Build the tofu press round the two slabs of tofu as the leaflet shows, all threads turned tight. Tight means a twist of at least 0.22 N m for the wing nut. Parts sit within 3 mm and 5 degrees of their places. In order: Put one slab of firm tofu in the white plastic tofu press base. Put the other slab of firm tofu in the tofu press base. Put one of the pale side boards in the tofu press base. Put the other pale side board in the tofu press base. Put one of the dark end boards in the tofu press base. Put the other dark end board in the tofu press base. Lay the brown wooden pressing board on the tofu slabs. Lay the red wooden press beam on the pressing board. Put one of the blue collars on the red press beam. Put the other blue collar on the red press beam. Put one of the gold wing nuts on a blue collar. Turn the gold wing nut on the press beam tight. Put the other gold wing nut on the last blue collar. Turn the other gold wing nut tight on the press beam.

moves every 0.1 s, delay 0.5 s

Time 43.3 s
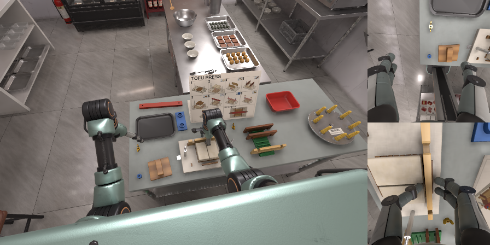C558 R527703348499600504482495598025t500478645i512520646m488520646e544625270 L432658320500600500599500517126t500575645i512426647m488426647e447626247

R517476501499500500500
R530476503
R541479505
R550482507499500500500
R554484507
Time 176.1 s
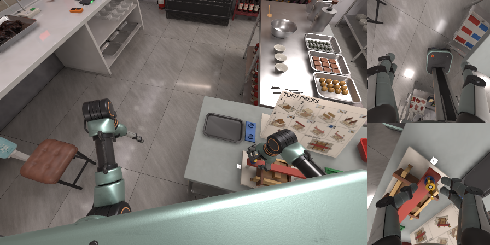C558 R583685311501600504457497590045t500468646i512532646m488531647e607608235 L432658320500600500599500517126t500575645i512426647m488426647e447626247

R489498519500484500500
R503499521500484500500
R516500514500484500500t500504499
R524500501501483499500
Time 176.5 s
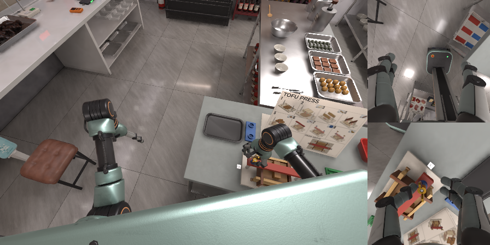C558 R576683313500600500449500586046t500468646i512531646m488531647e602613238 L432658320500600500599500517126t500575645i512426647m488426647e447626247

R522500484501483499500t500501500
R512500471500484500500
R497500468500483500500t500497501
R482499473500483500500t500496501
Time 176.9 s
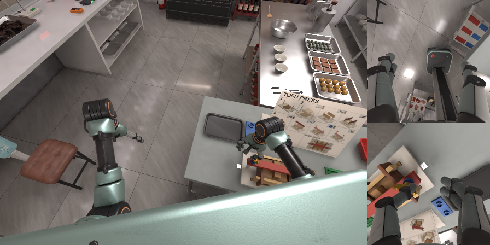C558 R574683321500600500430500571047t500467646i512531646m488531647e594619244 L432658321500600500599500517126t500575645i512426647m488426647e448626248

R473499486500484500500t500496501
R472499502500484500500
R482499515500484500500
R494500521500484500500
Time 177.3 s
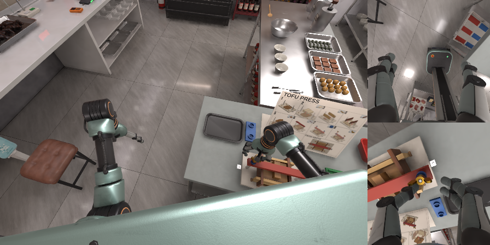C558 R580683314500600500414500552042t500471645i512531646m488531647e603613240 L432658320500600500599500517126t500575645i512426647m488426647e447626246

R511499519501484500500t500503499
R523499510500483500500t500502499
R527500494500483500500
R522500478500483500500
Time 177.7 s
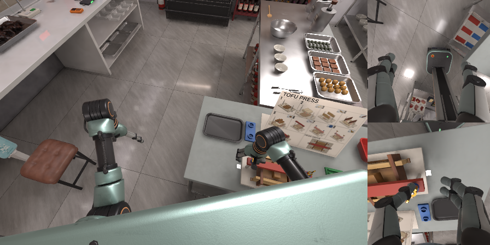C558 R570683312500600499403500526049t500465646i512531646m488531647e593619237 L432658321500600500599500517126t500575645i512426647m488426647e447626248

R509500469500483500500
R495499467500484500500t500497501
R482499477500484500500t500498501
R474499491500484500500
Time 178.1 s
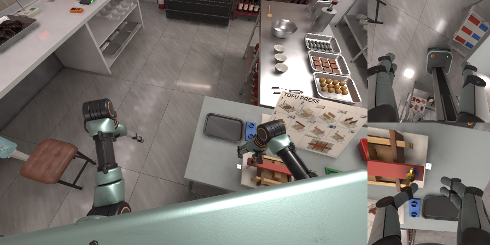C558 R577683315500600500400500502043t500471645i512531646m488531647e600615239 L432658320500600500599500517126t500575645i512426647m488426647e447626247

R478499507500484500500
R488499518500484500500t500503499
R504499522500484500500t500503499
R517500518500484500500
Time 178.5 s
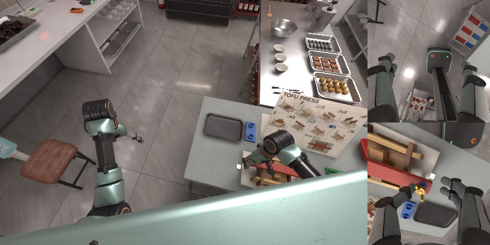C558 R577684305500600500402500480048t500466646i512531646m488531647e605610233 L432657320500600500599500517126t500575645i512426647m488426647e447626247

R526500504501484500500
R529500489501483500500
R521500476500483500500t500497501
R508499469500484500500t500496501
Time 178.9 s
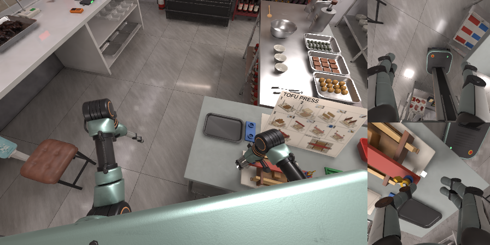C558 R570684309500600500410500457046t500468645i512531646m488531647e595617233 L432658321500600500599500517126t500575645i512426647m488426647e447626248

R492499473500484500500
R481499483500484500500
R478499499500485500500t500503500
R482499512500484500500t500505500
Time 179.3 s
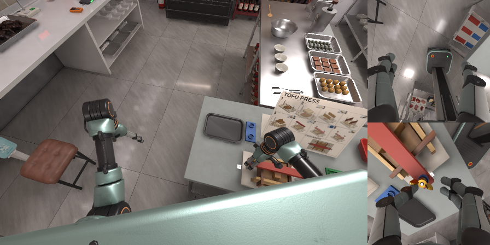C558 R581684307500600500426500433045t500468645i512531646m488531647e608608234 L432658320500600500599500517126t500575645i512426647m488426647e447626246

R494499522500483500500
R509499524500484500500
R520499517500488500500
R524500506500493500500
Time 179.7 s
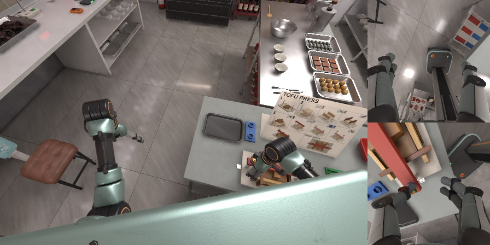C558 R576684300500600500441500419050t500464646i512531646m488531647e607607229 L432657321500600500599500517126t500575645i512426647m488426647e447626247

R521500496t500496500
R514500492
R506501500500500500500t500497500
R501502510
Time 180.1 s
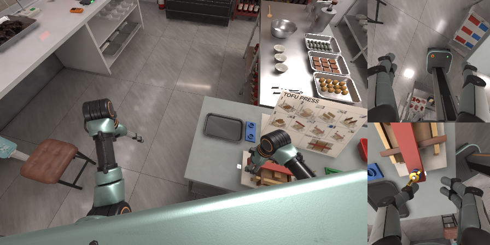C558 R578684309500600500463500407043t500471645i512531646m488531647e604611235 L432658321500600500599500517126t500575645i512426647m488426647e448626247

R499501509t500501500
hold
hold
hold
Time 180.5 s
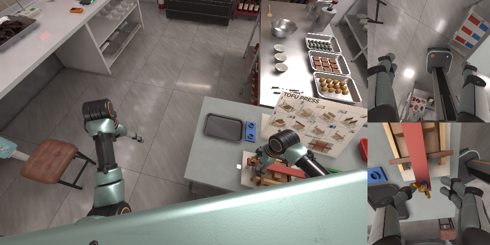C558 R583684308500600500466500406047t500467646i512531646m488531647e610606235 L432658320500600500599500517126t500575645i512426647m488426647e447626247

hold
R499499499
R499499500500498499500t500505500i500495500m500495500
R500500500500493499500
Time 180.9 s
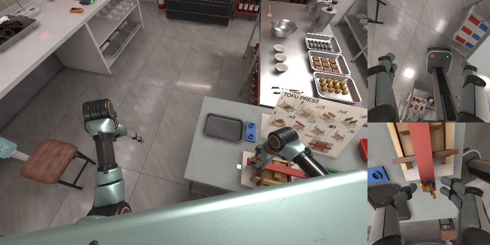C558 R583685310500600500466499406046t500468646i512531646m488531647e608608237 L432658320500600500599500517126t500575645i512426647m488426647e447626247

R500500500501493500500t500505500m500495500
Rt500506500i500495500m500495500
R499498498500499500500t500505500i500495500m500495500
Rt500505500m500495500
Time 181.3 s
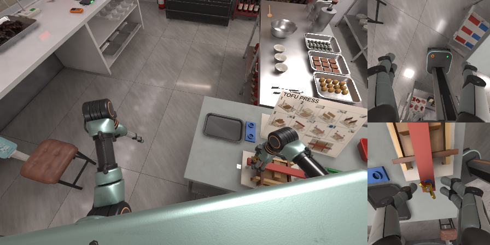C558 R583685311500600500467500406045t500468646i512531646m488530647e607609237 L432658320500600500599500517126t500575645i512426647m488426647e447626247

R499499499t500506500i500495500m500495500
Rt500505500i500496500m500495500
Rt500505500i500496500m500495500
Rt500505500i500496500m500494500
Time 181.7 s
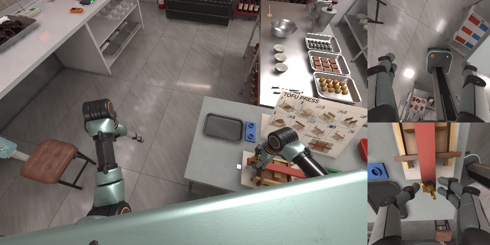C558 R584685311500600500473500404033t500475646i512525646m488524647e608608237 L432658320500600500599500517126t500575645i512426647m488426647e447626247

Rt500505500i500496500m500494500
Rt500501500i500496500m500494500
R499499498500504500500i500496500m500499499
R499499498500511500500i500496500m500499499
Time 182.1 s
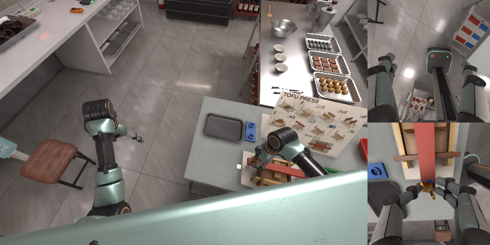C558 R584685311500600500474500404021t500481646i512520646m488519647e607609237 L432658320500600500599500517126t500575645i512426647m488426647e447626247

R499499498500521500500i500496500
R499499498500533500500i500495500
R498499497500540500500i500495500
R498499497500543500500i500495500
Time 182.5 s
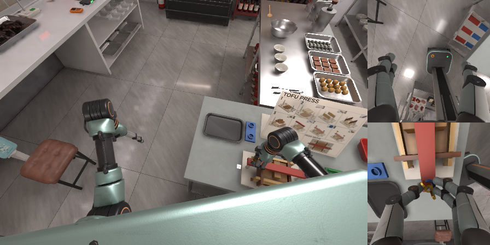C558 R583685311500600500473500404015t500483646i512516646m488514647e607609237 L432658320500600500599500517126t500575645i512426647m488426647e447626247

R498499498500543500500i500495500
R498499498500543500500i500495500m500499500
R498499498501543500500t500507497i500497498m500495498
R498499498501543500500t500517493i500491495m500487495
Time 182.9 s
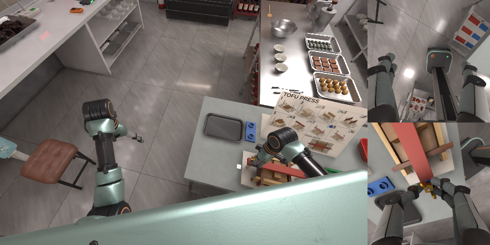C558 R583685310500600500433500426013t500482646i512510646m488515647e607609237 L432658320500600500599500517126t500575645i512426647m488426647e447626247

R497499499500543500500t500525487i500485491m500480491
R497499499500543500500t500525487i500486492m500478490
R497498500500543500500i500490495m500477490
R497498500500543500500i500492496
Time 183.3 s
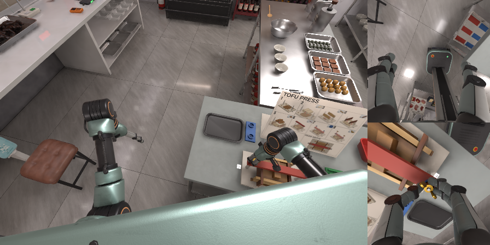C558 R582685310500600500403500474011t500482646i512506647m488516647e607609237 L432658320500600500599500517126t500575645i512426647m488426647e447626247

R497498501500543500500m500476489
R497498501500543500500
R498498501500537500500
R498498501500528500500
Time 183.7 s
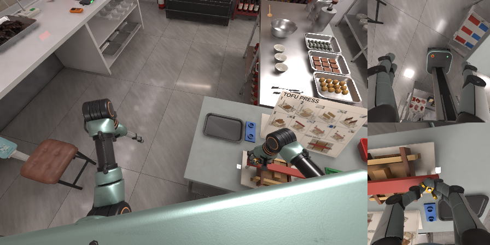C558 R582686310500600500407500537003t500487644i512498642m488515647e606609236 L432658320500600500599500517126t500575645i512426647m488426647e447626247

R499498501500518500500
hold
Rm500477490
hold
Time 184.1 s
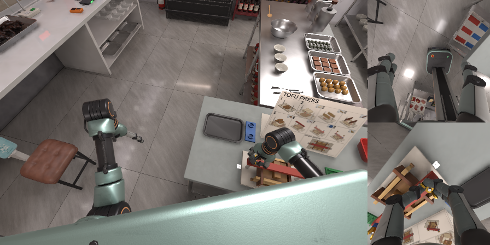C558 R581686311500600500446500584003t500486645i512498642m488516647e605610237 L432658321500600500599500517126t500575645i512426647m488426647e447626247

hold
Rt500512495i500497498m500487496
Rt500499500i500499500m500499500
Rt500499500i500502500m500501500
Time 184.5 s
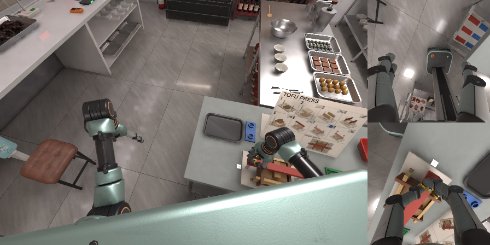C558 R581686311500600500464500593004t500486645i512498642m488516647e605611237 L432658321500600500599500517126t500575645i512426647m488426647e447626247

Rt500498500i500503500m500503500
Rt500498499i500505500m500504499
Rt500493499i500514502m500507499
Rt500485500i500523504m500514499
Rt500484500i500524504m500511500
Rt500493501i500519503m500504500
Rt500500501i500510501
R499497499t500503500
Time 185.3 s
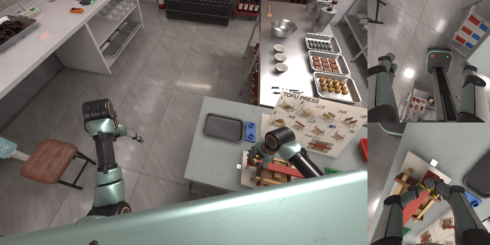C558 R581685311500600500465500594011t500482645i512501642m488520647e605611237 L432658320500600500599500517126t500575645i512426647m488426647e447626247

R499492498m500498500
R499484498m500499500
R499475498
R498472493
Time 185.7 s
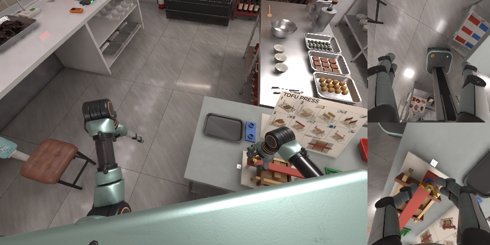C558 R581685311500600500465500594042t500468645i512523646m488531647e605611237 L432658320500600500599500517126t500575645i512426647m488426647e447626247

R495474486
R490482477
R486493467
R484501462
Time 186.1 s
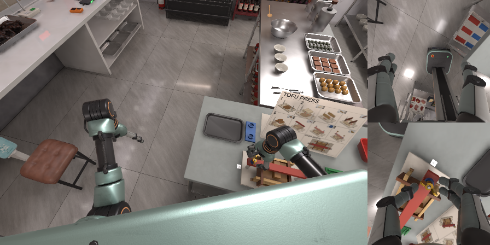C558 R581682311500600500465500594040t500471645i512528646m488528647e607609237 L432658320500600500599500517126t500575645i512426647m488426647e447626247

R484505462
R487505469
R491504479
R495502489
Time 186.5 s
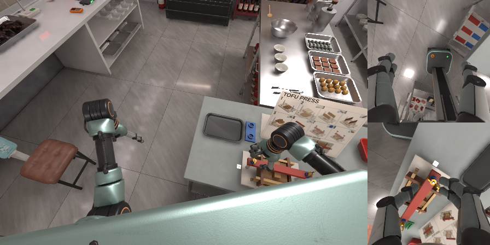C558 R578672304500600500465500594040t500471645i512528646m488528647e617597235 L432658320500600500599500517126t500575645i512426647m488426647e447626247

R498500496
hold
hold
hold
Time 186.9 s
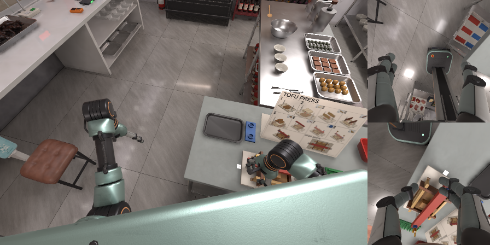C558 R573673291500600500465500594040t500471645i512528646m488528647e615597226 L432658321500600500599500517126t500575645i512426647m488426647e447626247

hold
R499499498
R498500498
hold
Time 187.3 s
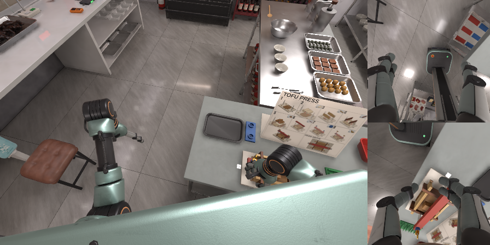C558 R571674288500600500465500594040t500471645i512528646m488528647e614598223 L432658321500600500599500517126t500575645i512426647m488426647e447626247

hold
hold
hold
hold
